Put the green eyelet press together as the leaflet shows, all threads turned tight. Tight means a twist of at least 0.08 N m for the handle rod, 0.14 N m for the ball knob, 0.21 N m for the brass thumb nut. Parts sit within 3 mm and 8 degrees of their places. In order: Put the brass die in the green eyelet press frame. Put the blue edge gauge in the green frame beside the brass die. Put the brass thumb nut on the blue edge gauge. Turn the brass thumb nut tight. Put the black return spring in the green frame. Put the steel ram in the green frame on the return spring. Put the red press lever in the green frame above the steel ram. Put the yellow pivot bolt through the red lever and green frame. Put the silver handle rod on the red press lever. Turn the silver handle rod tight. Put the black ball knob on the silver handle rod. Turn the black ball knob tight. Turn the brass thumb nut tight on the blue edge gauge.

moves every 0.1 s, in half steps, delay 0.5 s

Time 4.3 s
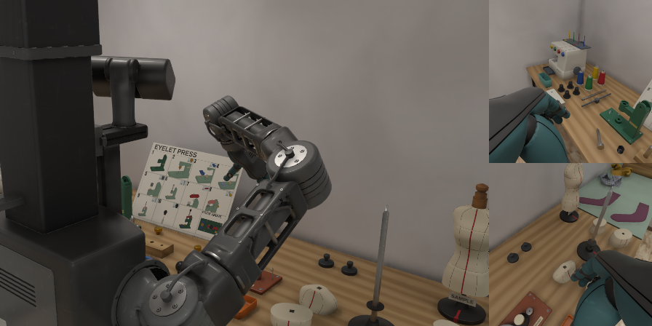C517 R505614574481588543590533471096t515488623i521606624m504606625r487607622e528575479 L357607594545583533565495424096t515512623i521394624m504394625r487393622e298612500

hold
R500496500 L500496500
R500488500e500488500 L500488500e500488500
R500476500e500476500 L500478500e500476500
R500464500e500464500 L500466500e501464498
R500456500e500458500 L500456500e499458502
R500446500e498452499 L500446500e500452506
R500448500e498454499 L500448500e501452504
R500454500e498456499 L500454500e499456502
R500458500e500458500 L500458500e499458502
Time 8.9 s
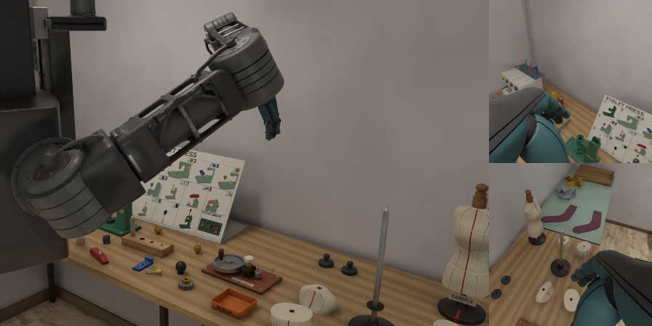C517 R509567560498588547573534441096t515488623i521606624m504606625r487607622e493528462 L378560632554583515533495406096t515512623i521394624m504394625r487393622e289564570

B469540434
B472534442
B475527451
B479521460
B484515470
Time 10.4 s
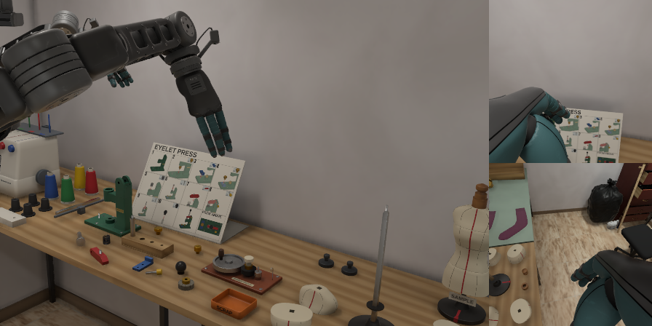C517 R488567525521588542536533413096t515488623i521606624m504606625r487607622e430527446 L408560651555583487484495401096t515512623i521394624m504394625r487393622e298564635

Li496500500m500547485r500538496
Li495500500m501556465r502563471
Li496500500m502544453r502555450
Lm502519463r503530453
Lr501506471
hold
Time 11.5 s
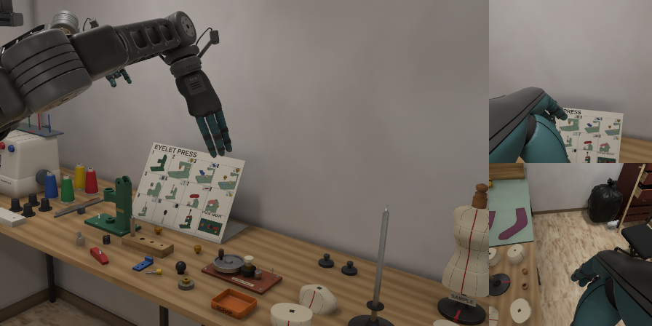C517 R488567525521588542536533413096t515488623i521606624m504606625r487607622e430527446 L408559651555583487484495401071t515512623i515395624m506456576r490460569e298564635

L540504494490502491500e513488511
L550504489487504489500e520486515
L561506486483504486500e526482517
L571510481480504485500e531482520
L581516477474504483500e541482524
L588520474468504481500e545484525
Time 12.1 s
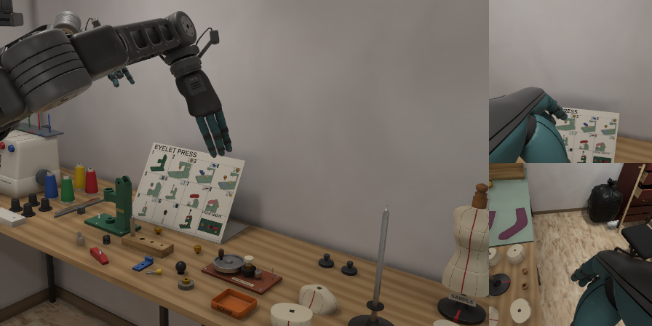C517 R488567525521588542536533413096t515488623i521606624m504606625r487607622e430527446 L411560651556581485483493402072t515512623i515395624m506456574r490460566e299563636

L594526469462502480500e549482524
L598534464458500480500e555488526
L600542463453498483500e563490526
L601550461447496483500e565496525
L599558458440494483500e568504524
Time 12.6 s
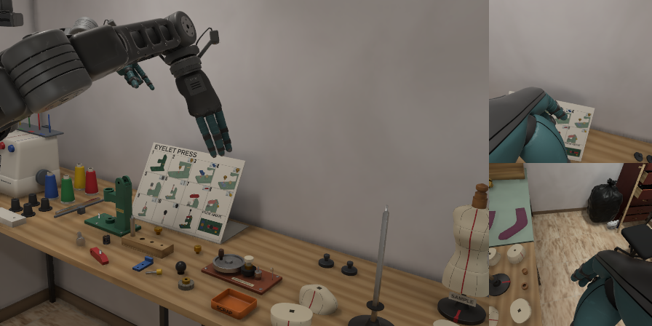C517 R488567525521588542536533413096t515488623i521606624m504606625r487607622e430528446 L428562646564570470478479405072t515512623i515395624m506456574r490460566e307559641

L598570458433490485500e572516523
L594580461428486488500e576520520
L587592463423482492500e574532517
L577604468418478495500e572542512
L566616471415474496500
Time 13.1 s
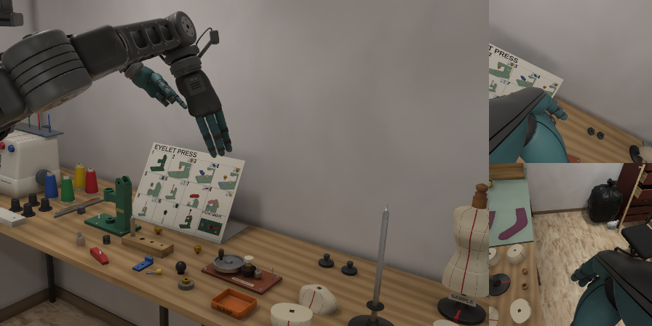C517 R488567525521588542536533413096t515488623i521606624m504606625r487607622e430528446 L455570636574542447472447420072t515512623i515395624m506456574r490460566e323556648

L555626473410470499500
L545622470402466498500
L537610470389462498500e549588491
L531582468377458496500e538594485
L526550472368458493500
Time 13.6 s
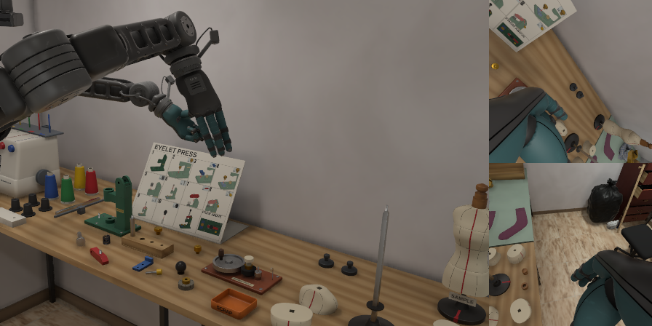C517 R488567525521588542536533413096t515488623i521606624m504606625r487607622e430527446 L479590626584496445473410465072t515512623i515395624m506456574r490460566e342563653

L523514482363458490500
L516492488359462487500
L511478499358464484500e507574471
L503474509361466481500
L496478520364466478500
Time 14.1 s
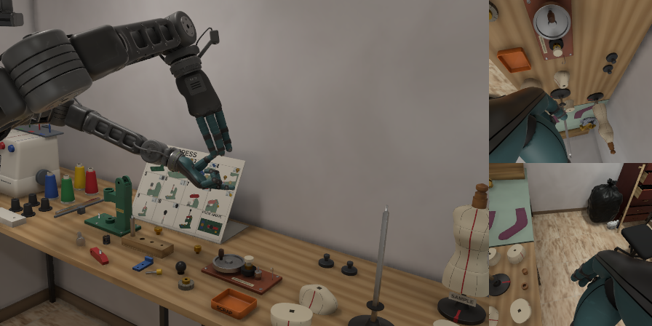C517 R488567525521588542536533413096t515488623i521606624m504606625r487607622e430527446 L491618619593464496469416545072t515512623i515395624m506456574r490460566e356584652

L489484528367466476500
L482496536370466473500
L475506540377466471500e487558462
L466518540385464472500e484550464
L462524540393462472500e484546464
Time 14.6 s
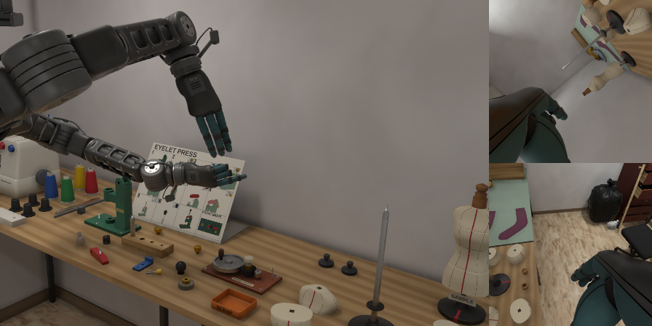C517 R488567525521588542536533413096t515488623i521606624m504606625r487607622e430527446 L494618620579495561440514578072t515512623i515395624m506456574r490460566e360604645

L457530541399460474500e481546460
L454534538407458475500e481542462
L451538535417458476500e480538464
L450540530425460478500e479534466
L451540528433460481500e479528468
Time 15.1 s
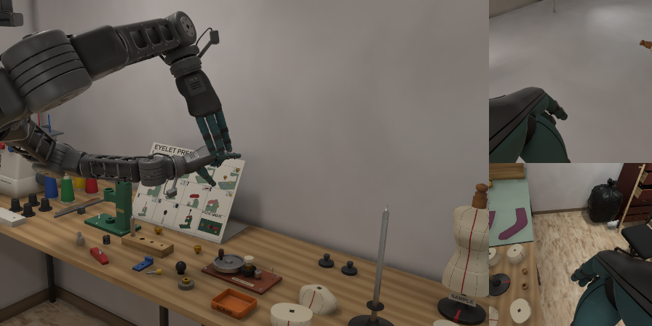C517 R488567525521588542536533413096t515488623i521606624m504606625r487607622e430527446 L488621629565552555440580495072t515512623i515395624m506456574r490460566e357620635

L452536525442462484500e483524469
L456534520450466486500e484520472
L459532516457468489500e485518476
L462526513463472490500e487514481
L470524509471478493500e488512484
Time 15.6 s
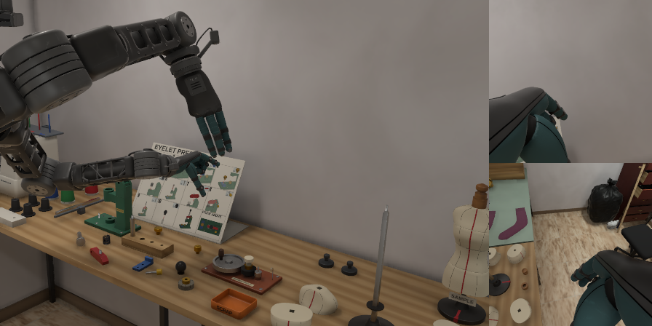C517 R488567525521588542536533413096t515488623i521606624m504606625r487607622e430528446 L475631638564572526473553419072t515512623i515395624m506456574r490460566e351630626

L475518507478482495500e492508487
L482512505484486497500e495506490
L491508503492492499500e497502495
hold
L500500500500500500500
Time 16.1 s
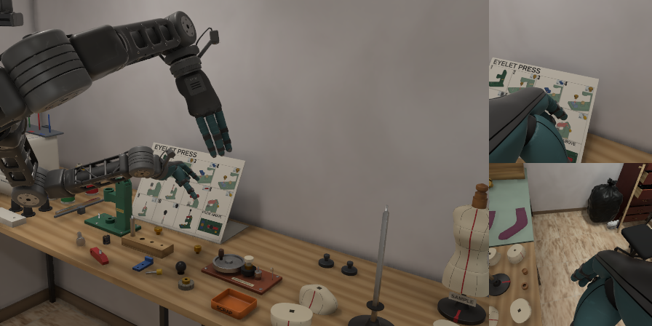C517 R488567525521588542536533413096t515488623i521606624m504606625r487607622e430528446 L464640642568572514506513401072t515512623i515395624m506456574r490460566e346635619

hold
hold
L499520502t500496501i500508501
L499546502t500488501i500517501
L497578503t500489501i500516501e481508486
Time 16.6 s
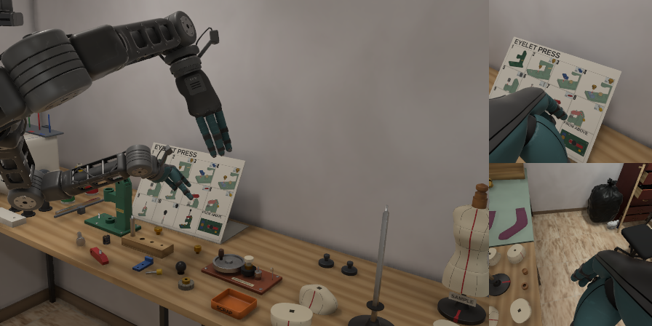C517 R488567525521588542536533413096t515488623i521606624m504606625r487607622e430527446 L460643643569572512517500401072t515512623i515395624m506456574r490460566e345637617

L497600503t500487500i500513500e480510483
L498618508500498500500t500488500e484512478
L498622508t500487500i500506500e491514474
L503612505t500494500i500506500e501512477
L507594504t500496500e511512480
L513568504t500501500i500501500e519510485
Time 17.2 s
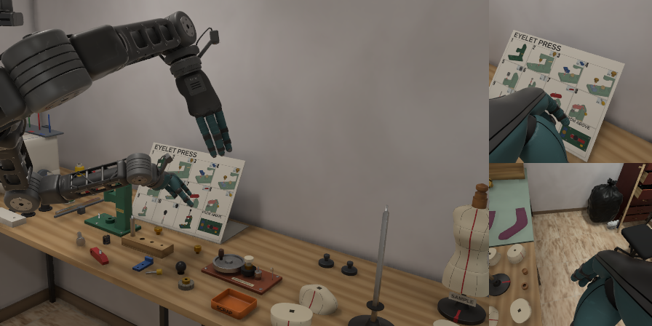C517 R488567525521588542536533413096t515488623i521606624m504606625r487607622e430528446 L460654644568572512517500401052t515501624i515411625m506456574r490460566e341638614

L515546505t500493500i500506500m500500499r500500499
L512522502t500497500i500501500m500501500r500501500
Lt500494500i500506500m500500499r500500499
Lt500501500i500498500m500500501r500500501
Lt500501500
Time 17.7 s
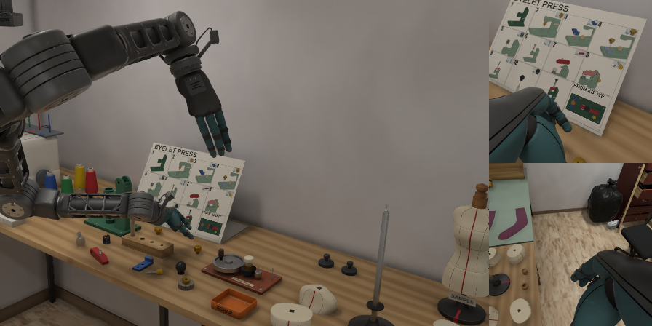C517 R488567525521588542536533413096t515488623i521606624m504606625r487607622e430527446 L460680645568572512517500402036t515489624i515420625m506456574r490460566e341641609

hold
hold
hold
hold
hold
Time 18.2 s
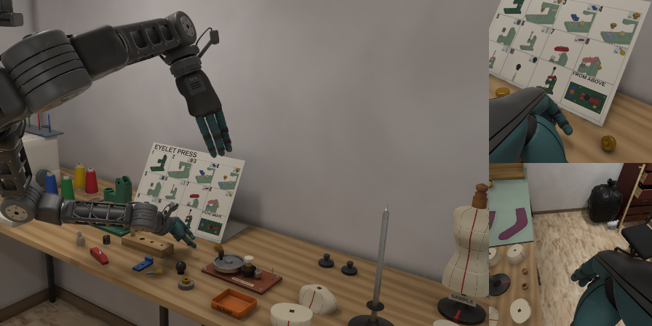C517 R488567525521588542536533413096t515488623i521606624m504606625r487607622e430528446 L462687646568572512517500402029t515484624i515424625m506456574r490460566e344642608

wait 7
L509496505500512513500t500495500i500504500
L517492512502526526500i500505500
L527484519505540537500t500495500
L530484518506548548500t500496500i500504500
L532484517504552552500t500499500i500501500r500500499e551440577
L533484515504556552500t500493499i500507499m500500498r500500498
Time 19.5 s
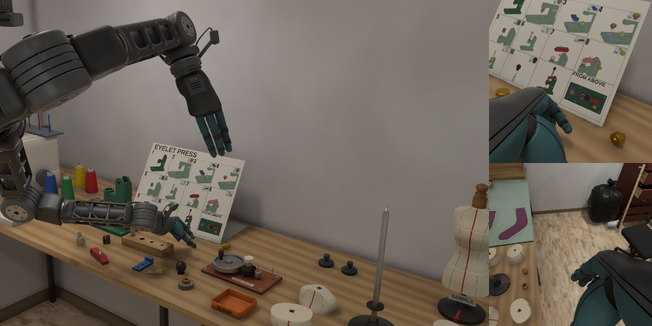C517 R488567525521588542536533413096t515488623i521606624m504606625r487607622e430528446 L462687646568572512517500401032t515486624i515421625m506456575r490460567e344642608

L531486514507558551500t500498500i500502500m500500499r500500499
L528488511506560548500t500493499i500507499m500500499r500500499
L526490510504564539500t500501500i500498500m500500501r500500501
L525488512504570528500
L524490512503572524500i499497501
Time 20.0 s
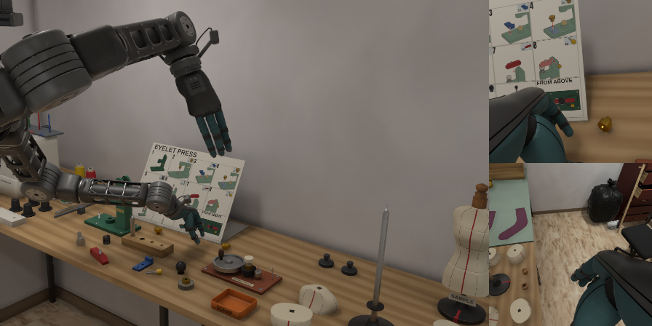C517 R488567525521588542536533413096t515488623i521606624m504606625r487607622e430527446 L468684649536593494477503403023t515480624i516427625m506456575r490460566e352632623

L524490510503574522500
L525490508504574520500
L523490507505574518500
L521492507506574508500
L519492506508576496500
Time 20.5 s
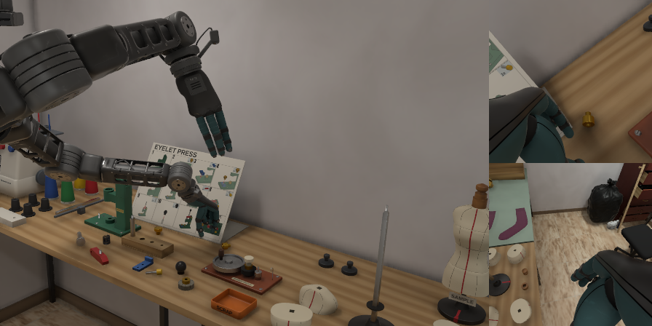C517 R488567525521588542536533413096t515488623i521606624m504606625r487607622e430527446 L474681653496599490428491431019t515477624i516429625m506456574r490460566e367620633

L515492507510576488500
L514490509511576487500
L516490509511574487500
L517492507511574485500
L508504501516568476500
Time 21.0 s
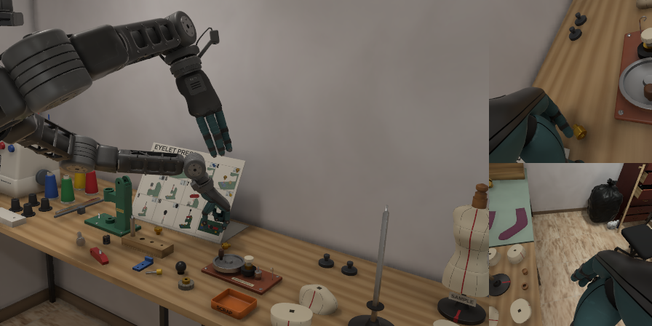C517 R488567525521588542536533413096t515488623i521606624m504606625r487607622e430527446 L480678655480598503403480489020t515478624i515428626m506457574r490460566e378613634

L497514495522562463500
L485524489526558458500
L481528488527558456500
L483532488527558456500
L488536492525552460500
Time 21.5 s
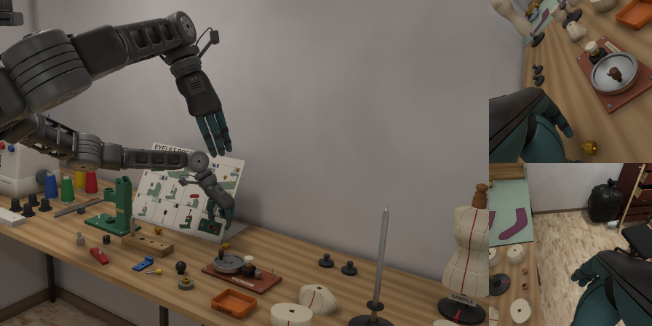C517 R488567525521588542536533413096t515488623i521606624m504606625r487607622e430527446 L484676657501598519415491551020t515478624i515428626m506457574r490460566e383611633

L497540497517536474500
L508538502508518488500
L511522504504506495500
hold
hold
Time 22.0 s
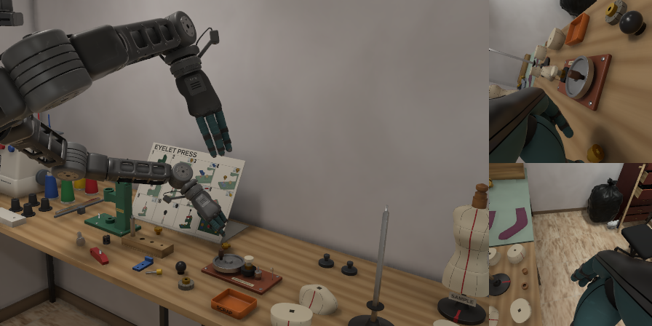C517 R488567525521588542536533413096t515488623i521606624m504606625r487607622e430527446 L483683655553581526454501589020t515478624i515428626m506457574r490460566e370620631

L500500500
L502502501
L505510504
L508518507
L513522506
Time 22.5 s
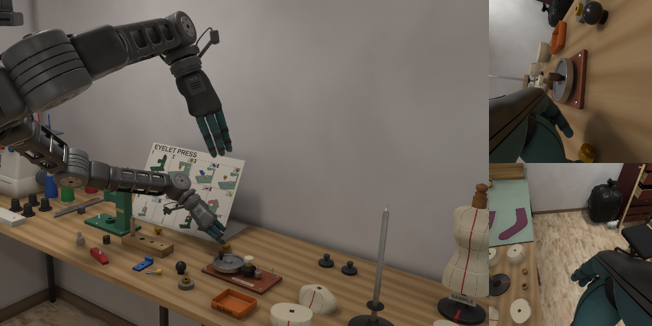C517 R488567525521588542536533413096t515488623i521606624m504606625r487607622e430527446 L484688655559577525462500592020t515478624i515428626m506457574r490460566e374622628

L513522504
L513520506
L509518505
L506510502
hold
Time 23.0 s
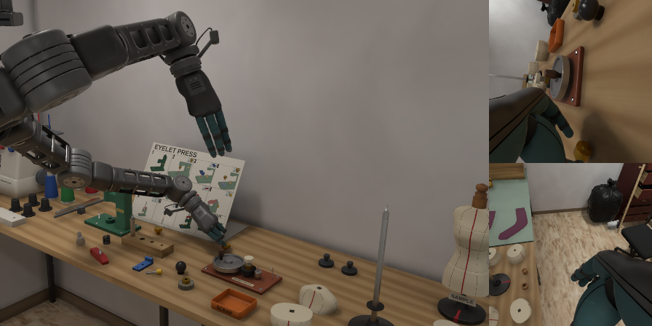C517 R488567525521588542536533413096t515488623i521606624m504606625r487607622e430527446 L485691656559577525462500592020t515478624i515428626m506457574r490460566e377622627

L500502500
hold
hold
Lt500496501i500506500
hold
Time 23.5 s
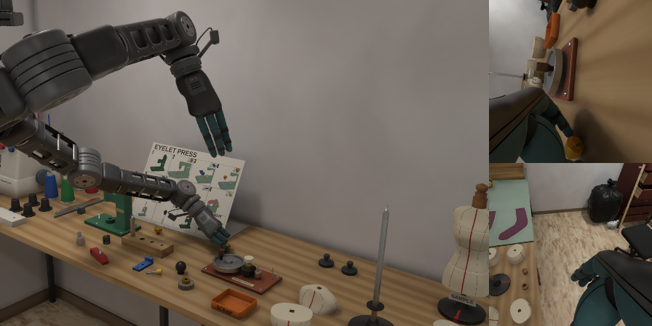C517 R488567525521588542536533413096t515488623i521606624m504606625r487607622e430527446 L488695657559577524462500592020t515478624i515428626m506457574r490460566e385621623

Lt500495500i500506500
Lt500494500i501506500
Lt500494500i501506500
Li501507500
Lt500497499i500504499
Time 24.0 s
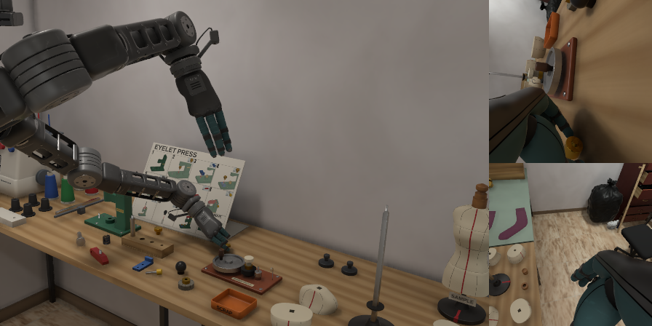C517 R488567525521588542536533413096t515488623i521606624m504606625r487607622e430527446 L488695657559577525462500592017t515476624i515431626m506457574r490460566e385621623

Lt501493497i501508497m500500498r500500498
Lt501488496i501512495m500500497r500500497
hold
L500498500t501487497m500500497r500500497
L500486500i502511497m500500497r500500497
L500474500m500500497
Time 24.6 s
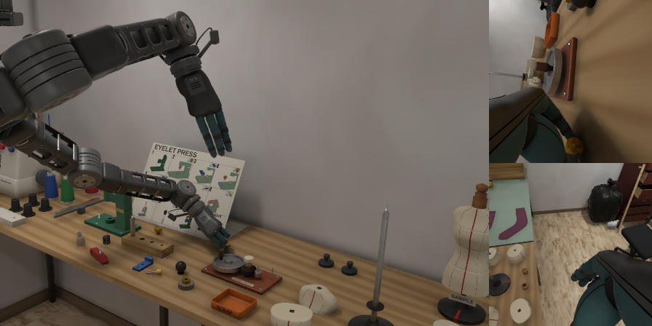C517 R488567525521588542536533413096t515488623i521606624m504606625r487607622e430527446 L488695657559577525462500592010t515472625i516436627m506456574r490460566e385621623

L499468502t501488497m500500497r500500497
L500470500
L500482500m500500497r500499497
hold
Lm500500497r500499498
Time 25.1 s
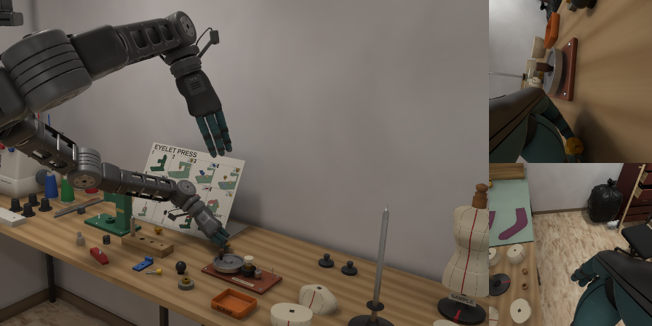C517 R488567525521588542536533413096t515488623i521606624m504606625r487607622e430527446 L488694657559577525462500592009t515471624i515438625m506456570r490460562e384621624

hold
L498498499m500499498r500499499
L484488497496494501500
L467478492490486505500
L437476486481474513500e401498540
